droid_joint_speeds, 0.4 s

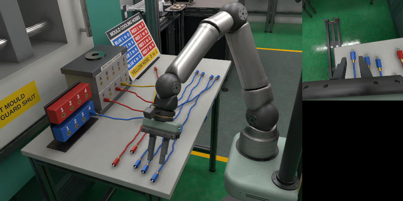R joints 35 23 93 119 -13 36 -23, 320 372 70, 4 50 -87, 100 -8 0, 29. Torso joints 348. Base. Camera 47 943 664, 37 -77 -52, -92 -39 -8

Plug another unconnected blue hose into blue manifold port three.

[-0.43, 0.03, -0.44, 0.09, -0.10, -0.26, 0.07, 0.74, 0.000, 0.000, 0.000, 0.000]
